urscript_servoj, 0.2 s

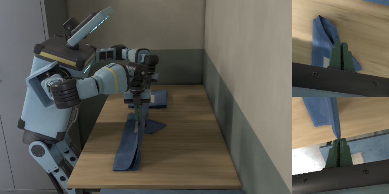R joints 135 67 -105 111 102 -93 -46, 438 -357 273, 2 2 -100, 100 -1 2, 3. L joints 104 56 -87 104 94 -95 -42, 450 297 165, -16 -1 -99, 99 -2 -16, 2. Torso joints 457. Base. Camera 529 -1630 831, -4 94 -34, 100 3 -3
servoj([2.3588, 1.1755, -1.8340, 1.9426, 1.7717, -1.6156, -0.8058]) # right
rq_move(248) # right
servoj([1.8220, 0.9715, -1.5102, 1.8218, 1.6355, -1.6591, -0.7363]) # left
rq_move(249) # left
set_torso([0.457])
set_base([0.000, 0.000, 0.0000])

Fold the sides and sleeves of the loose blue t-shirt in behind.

servoj([2.3140, 1.1510, -1.8429, 1.9003, 1.7380, -1.5691, -0.8191]) # right
rq_move(253) # right
servoj([1.7948, 0.9291, -1.5195, 1.7391, 1.6142, -1.6403, -0.7783]) # left
rq_move(250) # left
